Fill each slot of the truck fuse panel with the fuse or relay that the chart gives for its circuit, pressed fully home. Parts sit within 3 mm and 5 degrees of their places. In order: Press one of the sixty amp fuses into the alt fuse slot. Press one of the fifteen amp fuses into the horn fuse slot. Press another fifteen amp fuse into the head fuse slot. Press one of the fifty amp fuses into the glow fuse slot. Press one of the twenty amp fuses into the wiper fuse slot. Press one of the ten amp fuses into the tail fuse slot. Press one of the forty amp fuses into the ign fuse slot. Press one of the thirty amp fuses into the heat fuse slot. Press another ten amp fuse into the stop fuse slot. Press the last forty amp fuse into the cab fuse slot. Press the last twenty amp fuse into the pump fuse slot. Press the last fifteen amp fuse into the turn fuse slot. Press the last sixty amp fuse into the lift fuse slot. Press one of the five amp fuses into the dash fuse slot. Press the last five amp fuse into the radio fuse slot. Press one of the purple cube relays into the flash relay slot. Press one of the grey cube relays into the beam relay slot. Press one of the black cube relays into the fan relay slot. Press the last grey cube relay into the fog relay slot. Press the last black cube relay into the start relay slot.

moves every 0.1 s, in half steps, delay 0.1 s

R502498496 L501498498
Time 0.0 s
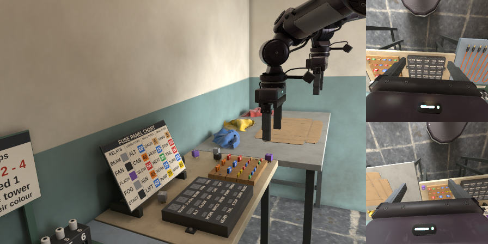C514 R620543518500600500450500414110e696467510 L554559441500600500449500414110e574477368

R502496496 L501496498
R501488498e494490499 L502490496e498492504
R501478498e493478501 L502480496e498482504
R502470496e493468501 L502470496e498472504
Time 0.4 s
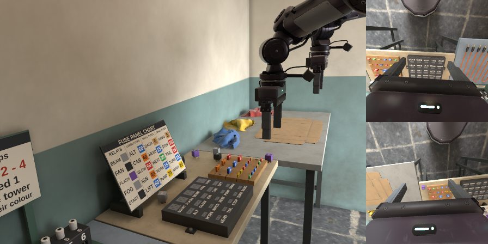C514 R620542518500600500450500414110e696467510 L554557441500600500449500414110e574476368

R503462497e493462501 L502462496e500464504
R503454497e494458499 L501454498e500458504
R501446498e493454497 L501446498e502456505
R501448498e493454497 L503448499e502458505
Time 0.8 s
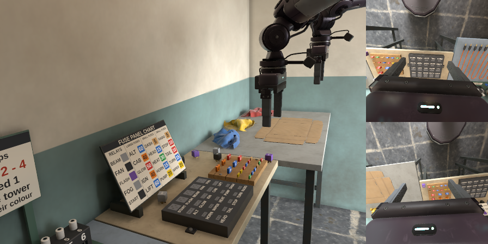C514 R620533518500600500449500414110e696459510 L554548441500600500449500414110e574468368

R502456496e494458499 L502456496e500460504
R502460496e494458499 L502460496e500462504
R501458498e494458499 L502460496e500462504
R501460498e493460501 L501460498e498462505
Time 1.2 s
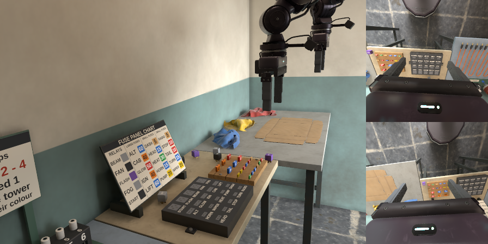C514 R620523518500600500450500414110e696449509 L554538441500600500449500414110e574459368

R502460496e493460501 L502460496e498462505
R502460496e493460501 L502460496e498462504
R502458496e494458499 L502458496e500460504
R502460496e493460501 L501460498e499462506
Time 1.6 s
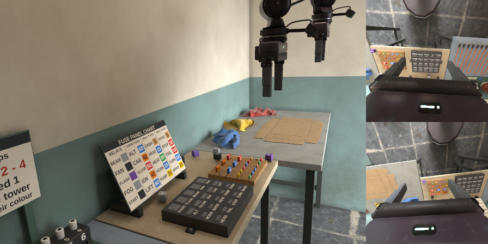C514 R620514518500600500449500414110e696440509 L554529441500600500449500414110e574450368

R501458498e493460501 L501460498e499462506
R501456498e492458499 L502458496e500460504
R502460496e494458499 L502460496e498462504
R502460496e493460501 L502460496e498462505
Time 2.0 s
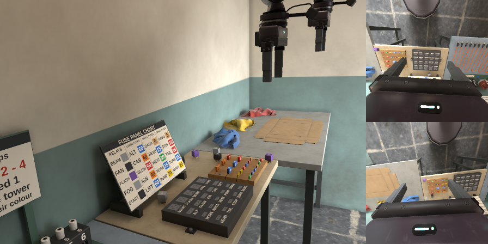C514 R620505518500600500450500414110e696431509 L554520441500600500449500414110e574441368

R502456496e493460501 L503458497e499460506
R501458498e493458501 L503458499e499460506
R501458498e494456499 L501456498e499460506
R503456497e494458499 L502456496e500460504
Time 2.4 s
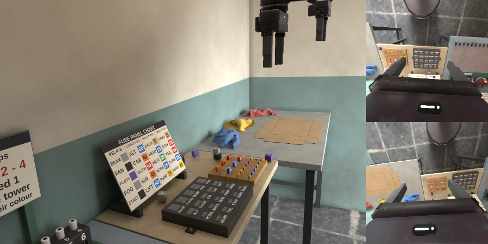C514 R620496518500600500450500414110e696422509 L554511441500600500449500414110e574432368

R502458496e493460501 L502460496e500462504
R502460496e493460501 L502462496e498464505
R502464496e492460503 L502466496e498464505
R502472496e493466506 L502472496e496468505
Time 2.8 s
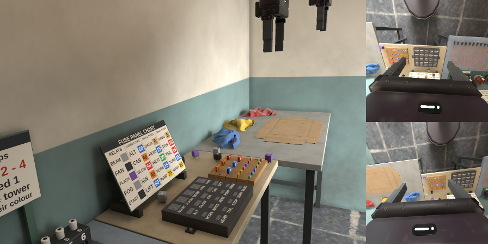C514 R620487518500600500449500414110e696413509 L554502441500600500449500414110e574423368

R502484496e492478503 L502482496e498480505
Re493490501
hold
R501496498
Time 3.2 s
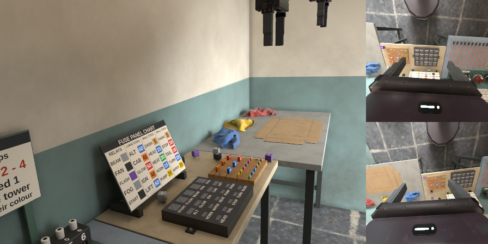C514 R620484518500600500450500414110e696408510 L555499441500600500449500414110e574418368

hold
hold
hold
B503499505
B510497514
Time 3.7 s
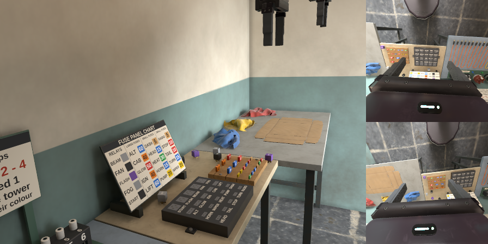C514 R620484518500600500450500414110e696408510 L554499441500600500449500414110e574418368

B517496524
B523494532
B529493540
B535492548
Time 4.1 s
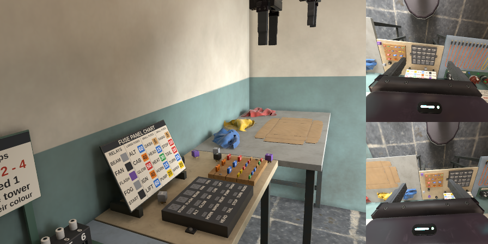C514 R609484518500600500455500411110e684408516 L548499437500600500455500411110e571418367

B539491555
B543491560
B545491563
B546490565
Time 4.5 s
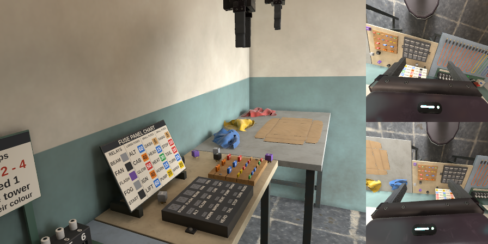C514 R577484518500600500471500404110e652408527 L530499427500600500470500404110e566418361

B547490566
B547490565
B545490563
B542491560
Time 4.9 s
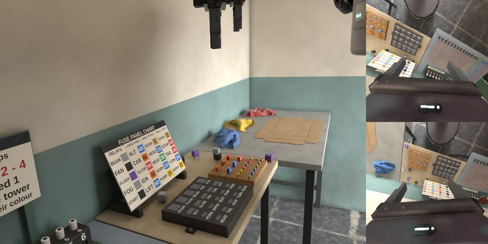C514 R539484508500600500490500400110e611408533 L512499411500600500490500400110e560418353

B539492555
B535492549
B529493541
B523494533
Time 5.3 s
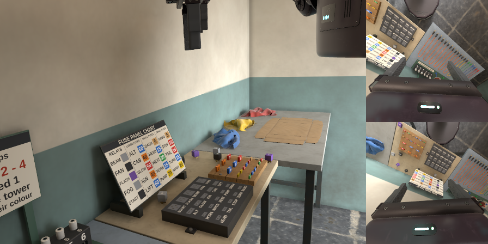C514 R509484495500600500508500400110e577408532 L499499394500600500508500400110e557417345

B517495525
B511497516
hold
hold
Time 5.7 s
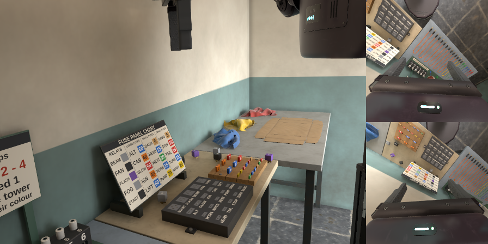C514 R496484487500600500516500401110e561408530 L494499386500600500516500401110e556417342

hold
hold
hold
L496502498
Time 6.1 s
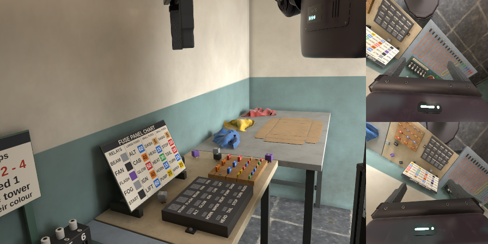C514 R498484487500600500516500401110e561408529 L496499386500600500515500401110e556417342

hold
hold
hold
hold
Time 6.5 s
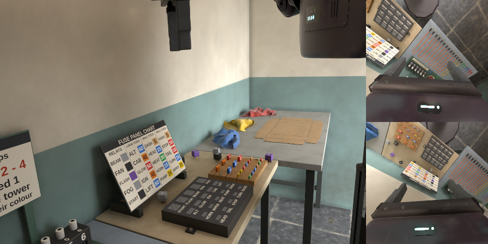C514 R496484487500600500516500401110e560408529 L494500386500600500516500401110e555418342

R518504508500492500460
R532510521500480500460
R557518543500464500460e552506532
R580528562500448500500e584506537
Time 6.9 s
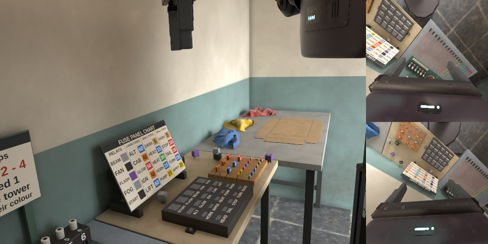C514 R500485489500600500523500403110e563409532 L495499385500600500516500401110e556418342

R596536574500438500500e598520546
R604544577502436501460e596538549
R594554568502440501460e593532533
R583562559503448499460e584526518
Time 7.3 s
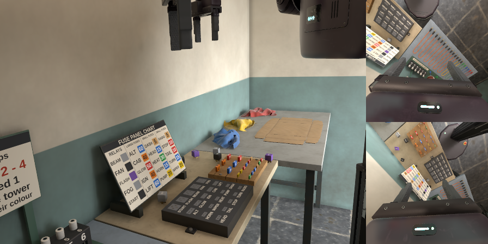C514 R519494505499600500562500422073e584415544 L495499386500600500516500401110e556418342

R567568547503458499460e562526512
R552574536501466498473e542522510 L500502496
R536580527501476498500
R523584517502486501500e489530524
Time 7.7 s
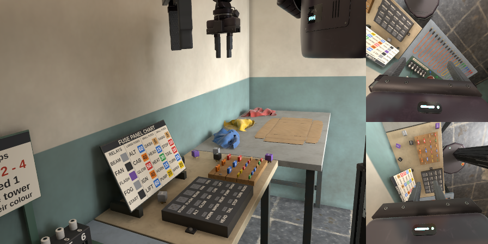C514 R533509516500600499585500447026e600421547 L495499386500600500516500401110e555418342

R514590508502494501500e468540532
R508592501
R504594500
R501596498
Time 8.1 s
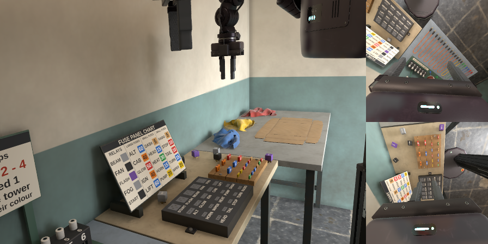C514 R536529519500600500588500453026e595428552 L495499386500600500516500401110e555418342

R502598496
R503598497
R504596500
R503596499
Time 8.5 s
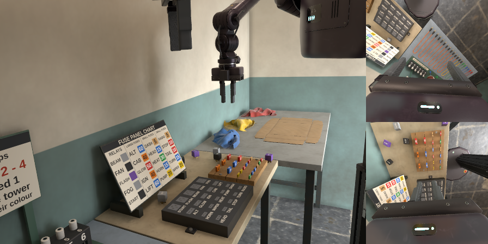C514 R536552518500600500588500453026e583439557 L495499386500600500516500401110e555418342

R503596499
R503594499
R503588499
R502586496
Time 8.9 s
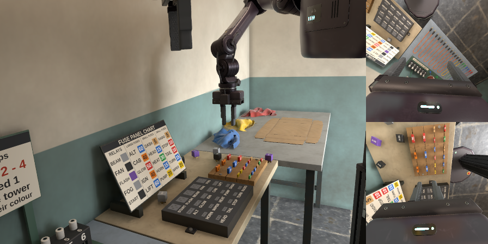C514 R536573519500600500588500453026e575455560 L495499386500600500516500401110e555418342

R502582496
R503576499
R503570499
R501564498
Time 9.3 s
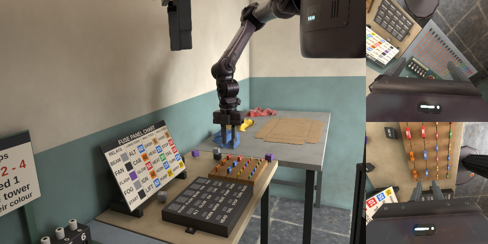C514 R536592519500600500588500453026e572470560 L495499386500600500516500401110e556418342

R503558499
R503550499
R501540498
R501532498
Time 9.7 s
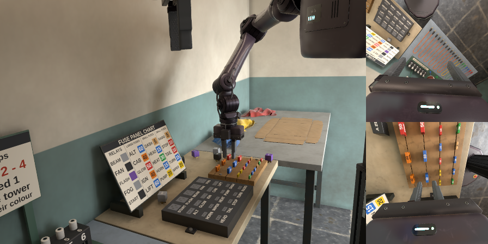C514 R536606519500600500588500453026e571481558 L495499386500600500516500401110e555418342

R503522499
R503514499
hold
R503500499
